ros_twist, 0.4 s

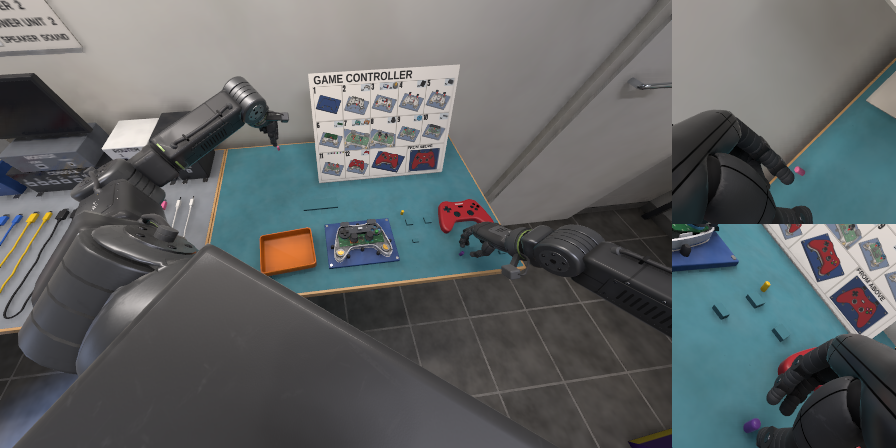R 490 -148 46, 0 0 -100, 63 78 0, 17, tips 13 25 105, 20 54 105, 6 55 105, -8 34 55, -18 33 50. L 530 474 113, 0 -1 -100, -86 -50 0, 11, tips 13 -23 104, 13 -56 106, 5 -37 62, -8 -34 56, -18 -33 50. Base. Head 29 59. Camera 113 34 566, 45 25 -86, 48 -88 0

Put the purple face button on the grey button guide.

right_twist: {linear: {x: 0.000, y: 0.000, z: 0.000}, angular: {x: 0.00, y: 0.00, z: 0.00}}
right_gripper: {position: 0.016}
right_thumb: {thumb_x: 0.000, thumb_y: 0.000, thumb_z: 0.000}
right_index: {index_x: 0.000, index_y: 0.000, index_z: 0.000}
right_middle: {middle_x: 0.000, middle_y: 0.000, middle_z: 0.000}
right_ring: {ring_x: 0.000, ring_y: 0.000, ring_z: 0.000}
right_little: {little_x: 0.000, little_y: 0.000, little_z: 0.000}
left_twist: {linear: {x: 0.009, y: 0.028, z: -0.019}, angular: {x: 0.00, y: 0.01, z: 0.10}}
left_gripper: {position: 0.011}
left_thumb: {thumb_x: 0.000, thumb_y: 0.000, thumb_z: 0.000}
left_index: {index_x: 0.000, index_y: 0.000, index_z: 0.000}
left_middle: {middle_x: 0.000, middle_y: 0.000, middle_z: 0.000}
left_ring: {ring_x: 0.000, ring_y: 0.000, ring_z: 0.000}
left_little: {little_x: 0.000, little_y: 0.000, little_z: 0.000}
cmd_vel: {linear: {x: 0.000, y: 0.000}, angular: {z: 0.000}}
head: {pan: 0.00, tilt: 0.00}
